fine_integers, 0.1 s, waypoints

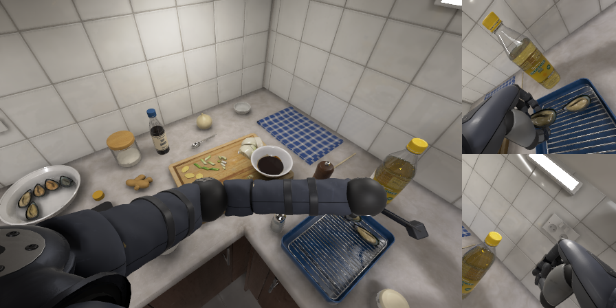R 586 -328 317, 40 -8 -91, 89 -20 40, 0, tips 21 44 80, 17 48 125, 6 44 74, -10 40 66, -22 39 60. L 539 -137 107, 4 2 -100, -95 30 -3, 18, tips 16 -24 124, 15 -69 125, 7 -44 65, -10 -42 58, -22 -41 52. Base. Head 25 46. Camera 123 34 650, 63 29 -72, 42 -91 0
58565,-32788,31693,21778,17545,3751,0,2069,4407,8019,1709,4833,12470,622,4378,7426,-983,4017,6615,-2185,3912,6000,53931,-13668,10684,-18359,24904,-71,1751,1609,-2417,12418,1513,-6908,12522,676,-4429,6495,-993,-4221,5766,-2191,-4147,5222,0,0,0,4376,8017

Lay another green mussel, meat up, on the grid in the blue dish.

58557,-32836,31670,21784,17546,3753,0,2065,4418,8020,1687,4761,12477,576,4359,7574,-1041,3994,6722,-2234,3813,6105,54048,-13663,10470,-18385,24894,-91,321,1612,-2822,12318,1601,-6499,12418,675,-4426,6737,-991,-4118,5975,-2071,-4054,5287,-10,1,-2,4358,8015
